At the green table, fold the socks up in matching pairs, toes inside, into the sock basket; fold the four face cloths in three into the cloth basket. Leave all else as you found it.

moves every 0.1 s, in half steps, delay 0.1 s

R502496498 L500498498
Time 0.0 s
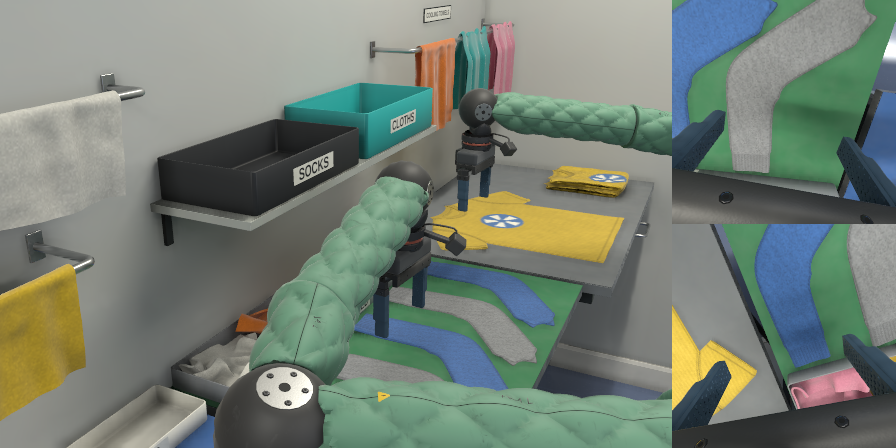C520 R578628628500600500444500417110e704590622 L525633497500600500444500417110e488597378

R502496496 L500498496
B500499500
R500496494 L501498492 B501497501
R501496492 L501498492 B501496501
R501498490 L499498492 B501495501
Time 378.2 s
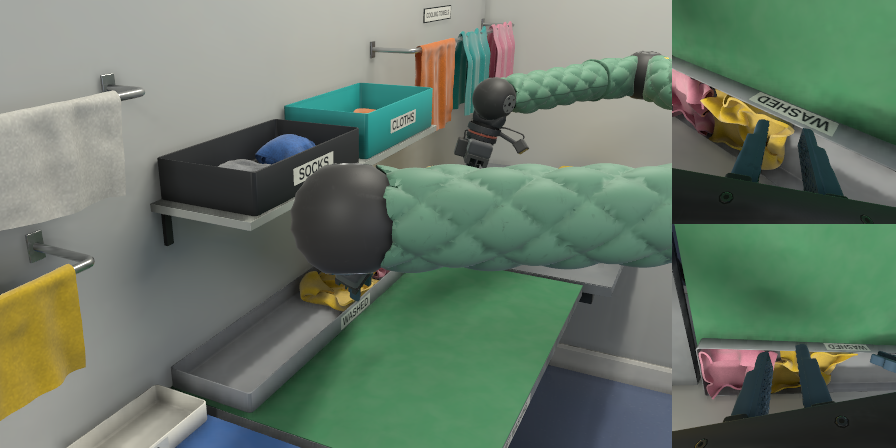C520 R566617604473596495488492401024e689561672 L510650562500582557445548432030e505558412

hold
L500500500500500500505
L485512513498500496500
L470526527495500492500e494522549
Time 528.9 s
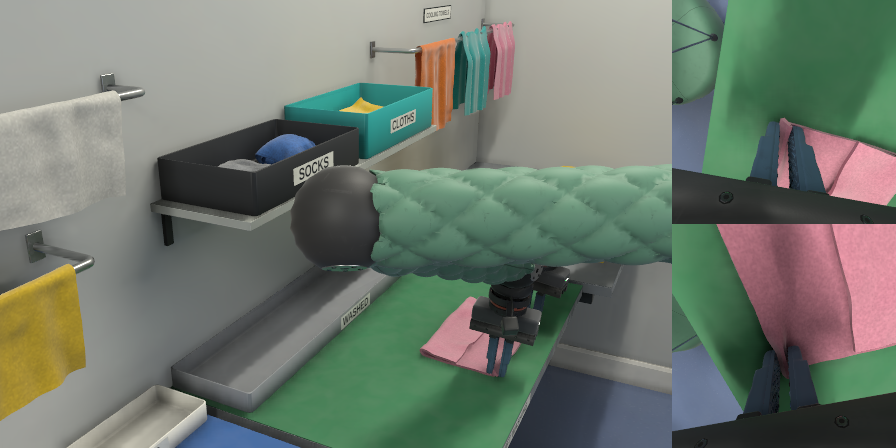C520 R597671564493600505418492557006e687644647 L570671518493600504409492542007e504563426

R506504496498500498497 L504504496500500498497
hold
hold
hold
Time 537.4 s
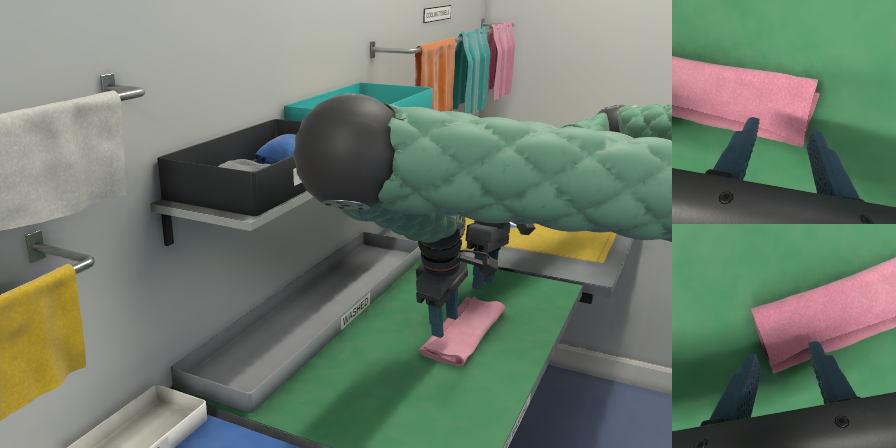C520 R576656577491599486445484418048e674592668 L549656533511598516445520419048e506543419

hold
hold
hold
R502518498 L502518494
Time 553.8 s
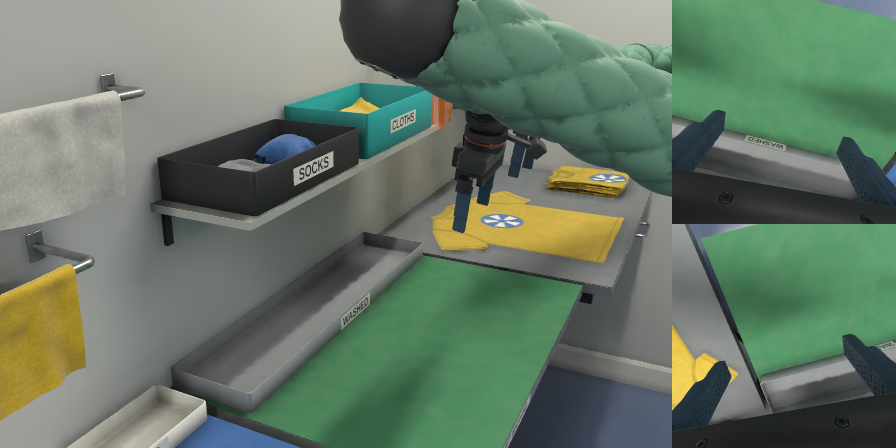C520 R596601601483599498453490412110e710557672 L557601532492598516451510414110e518509411

hold
hold
hold
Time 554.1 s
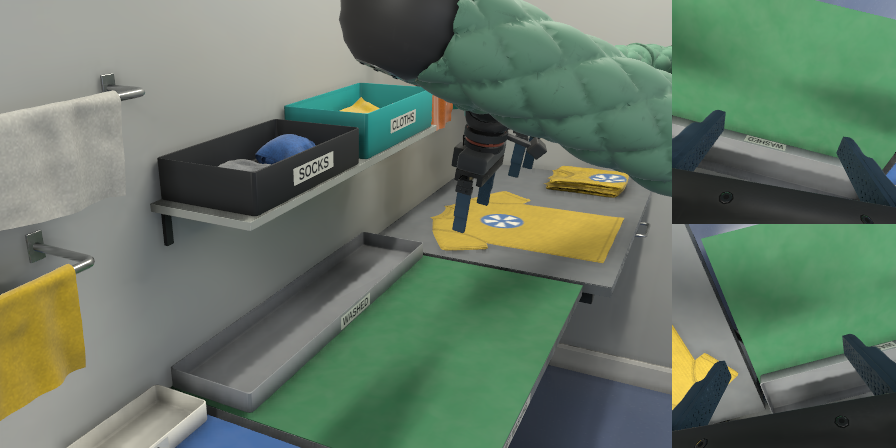C520 R596601601483599498453490412110e710557672 L558601532492598516451510414110e518509411

hold
L502498496
hold
hold
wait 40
done
